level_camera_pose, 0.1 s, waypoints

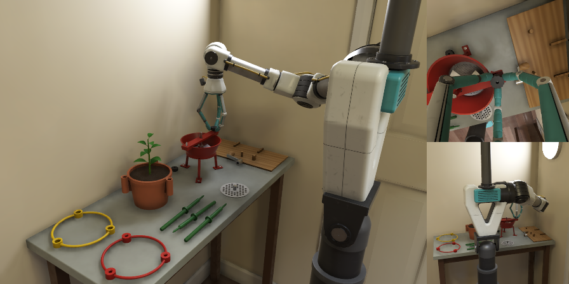R 14 511 1383, 0 100 0, 99 0 15, 21, tips 0 -18 198, 13 8 198, -15 8 198. Base. Camera 1488, 1 38 92, 100 -2 0
R504628596500600500599500515021t500500500i500500500m500500500 B500500500

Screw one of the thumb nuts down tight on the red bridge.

R503628596500600500599500515017t499522492i470483486m531477483
